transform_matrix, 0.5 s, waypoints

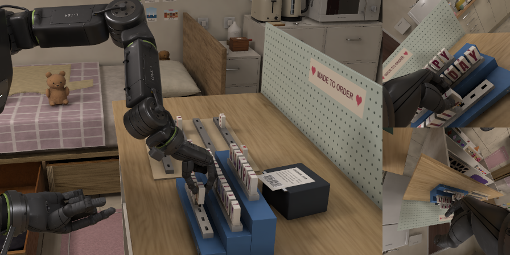R 453 -297 225, 94 22 25, 2 71 -71, 29, tips 12 11 104, 12 68 105, 5 37 62, -9 34 56, -18 33 50. L 578 12 94, 10 3 -99, -96 -28 -10, 10, tips 14 -27 104, 20 -49 106, 6 -49 105, -9 -36 47, -18 -35 43. Base. Camera 650 -930 627, -9 92 -38, 99 10 1
right matrix: 0.337 0.022 0.941 0.453 -0.673 0.705 0.225 -0.297 -0.659 -0.709 0.253 0.225; gripper: 0.029; thumb: 0.012 0.011 0.104; index: 0.012 0.068 0.105; middle: 0.005 0.037 0.062; ring: -0.009 0.034 0.056; little: -0.018 0.033 0.050
left matrix: 0.280 -0.955 0.098 0.578 -0.960 -0.278 0.029 0.012 0.000 -0.102 -0.995 0.094; gripper: 0.010; thumb: 0.014 -0.027 0.104; index: 0.020 -0.049 0.106; middle: 0.006 -0.049 0.105; ring: -0.009 -0.036 0.047; little: -0.018 -0.035 0.043
base: 0.000 0.000 0.000

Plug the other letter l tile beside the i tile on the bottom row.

right matrix: 0.337 0.022 0.941 0.454 -0.673 0.705 0.225 -0.297 -0.659 -0.709 0.252 0.225; index: 0.013 0.068 0.105; ring: -0.009 0.034 0.055
left matrix: 0.260 -0.953 0.157 0.578 -0.966 -0.258 0.034 0.012 0.008 -0.160 -0.987 0.086; gripper: 0.000; thumb: 0.016 -0.039 0.100; index: 0.019 -0.043 0.103; middle: 0.005 -0.045 0.103; ring: -0.009 -0.035 0.047
